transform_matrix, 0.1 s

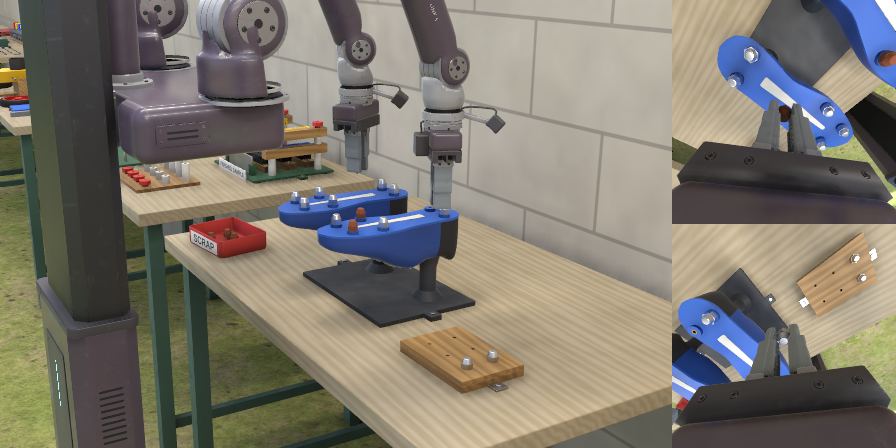R 414 -187 234, -1 -1 -100, -43 -90 1, 16. L 413 89 237, 1 -1 -100, -87 -49 0, 16. Base. Camera -439 -1363 641, 46 84 -30, 87 -49 -1
right matrix: 0.902 -0.431 -0.008 0.414 -0.431 -0.902 -0.010 -0.187 -0.003 0.013 -1.000 0.234; gripper: 0.016
left matrix: 0.490 -0.872 0.008 0.413 -0.871 -0.490 -0.011 0.089 0.014 -0.002 -1.000 0.237; gripper: 0.016
base: 0.000 0.000 0.000

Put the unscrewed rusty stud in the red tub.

right matrix: 0.948 -0.318 0.000 0.444 -0.318 -0.948 0.005 -0.130 -0.001 -0.004 -1.000 0.234; gripper: 0.012
left matrix: 0.444 -0.896 0.004 0.382 -0.896 -0.444 0.000 0.148 0.001 -0.004 -1.000 0.233; gripper: 0.000
